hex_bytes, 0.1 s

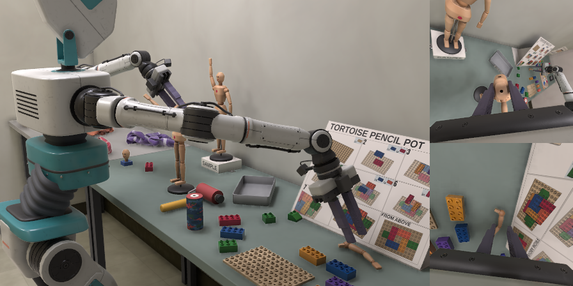R 353 523 1100, 39 91 -17, 80 -24 54, 32. L -127 297 1679, 60 69 -40, 38 -69 -62, 37. Base. Camera 576, 0 24 97, 100 1 0

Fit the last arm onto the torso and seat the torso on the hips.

80B7EE85B800800800BFD800800800800800800FFE800800800
